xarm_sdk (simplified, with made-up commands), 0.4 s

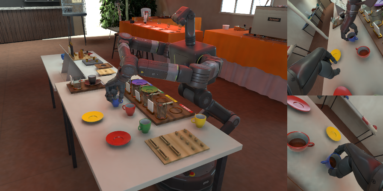R 556 -27 52, 0 0 -100, 97 24 0, 50, tips 15 13 124, 24 78 125, 6 78 125, -9 40 59, -21 39 54. L 620 183 154, 0 0 -100, -36 93 -1, 8, tips 15 -30 125, 15 -63 126, 6 -44 74, -10 -40 66, -22 -39 60. Base. Camera 976 1143 622, -42 -81 -40, -89 46 1
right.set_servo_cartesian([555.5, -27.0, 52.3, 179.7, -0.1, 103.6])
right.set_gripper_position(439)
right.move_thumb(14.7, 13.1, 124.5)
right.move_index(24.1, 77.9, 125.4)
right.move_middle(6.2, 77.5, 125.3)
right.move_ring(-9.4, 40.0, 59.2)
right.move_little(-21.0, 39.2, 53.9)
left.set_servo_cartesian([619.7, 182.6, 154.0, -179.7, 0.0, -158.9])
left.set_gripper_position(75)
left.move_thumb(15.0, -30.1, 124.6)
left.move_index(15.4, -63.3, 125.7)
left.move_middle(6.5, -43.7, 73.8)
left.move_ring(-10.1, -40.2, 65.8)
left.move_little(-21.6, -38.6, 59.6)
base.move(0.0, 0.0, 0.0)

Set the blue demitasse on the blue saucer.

right.set_servo_cartesian([542.0, -37.6, 101.0, 179.8, 0.0, 112.9])
right.set_gripper_position(309)
right.move_thumb(15.4, 25.7, 123.4)
right.move_index(22.9, 71.7, 125.1)
right.move_middle(6.2, 71.9, 124.1)
right.move_ring(-10.0, 41.0, 57.0)
right.move_little(-20.9, 40.2, 52.5)
left.set_servo_cartesian([619.3, 182.6, 154.3, -179.7, 0.1, -158.9])
left.move_thumb(15.0, -29.9, 124.7)
left.move_index(15.0, -63.8, 125.7)
left.move_middle(6.4, -43.8, 73.1)
left.move_ring(-10.2, -40.4, 65.8)
left.move_little(-21.4, -38.6, 59.7)
